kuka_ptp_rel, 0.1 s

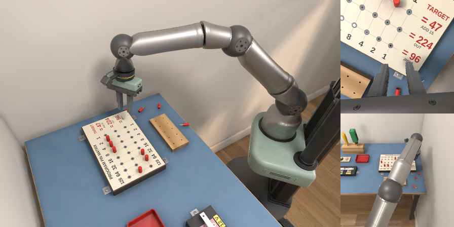R joints -17 43 15 54 -3 80 -57, 630 296 917, 1 14 -99, 100 -8 0, 26. Torso joints 332. Base. Camera 299 847 1499, 20 -69 -70, -95 -31 3

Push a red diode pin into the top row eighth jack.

PTP_REL {A1 -2.36, A2 1.37, A3 -2.85, A4 -2.05, A5 -4.21, A6 4.89, A7 1.91}
